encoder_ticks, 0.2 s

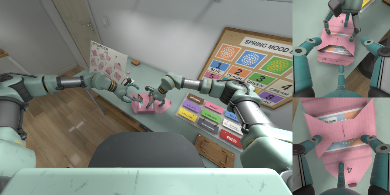R joints 72 29 -92 95 -122 71 -94, 508 -44 38, 7 35 -93, 77 -61 -17, 105, tips 0 -60 147, 52 30 147, -53 31 147. L joints 83 46 -104 107 -87 36 -101, 492 72 124, 13 -70 -70, -79 -50 35, 104, tips 0 60 147, 52 -30 147, -51 -29 146. Torso joints 392. Base. Head 0 52. Camera 100 2 620, 61 0 -79, 0 -100 0
2867,2380,1005,3128,662,2858,980,105,0,-60,147,52,30,147,-53,31,147,2997,2571,862,3267,1058,2460,898,104,0,60,147,52,-30,147,-51,-29,146,392,0,0,2048,2048,2639

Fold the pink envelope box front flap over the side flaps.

2860,2383,1008,3128,665,2850,978,105,0,-60,147,52,30,147,-53,31,146,3008,2525,858,3271,1011,2442,987,102,0,60,146,53,-31,147,-49,-27,147,392,0,0,2048,2046,2639
